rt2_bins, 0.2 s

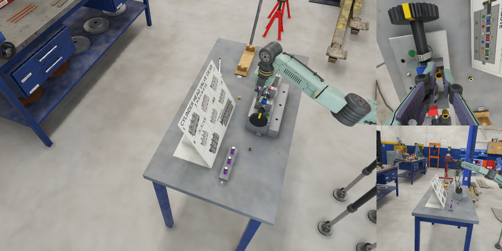R 771 241 183, 0 0 -100, 99 12 0, 11. Base. Camera 499 1117 1107, 38 -47 -80, -80 -60 -3

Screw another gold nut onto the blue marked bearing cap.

0 128 128 128 128 128 41 241 128 128 128
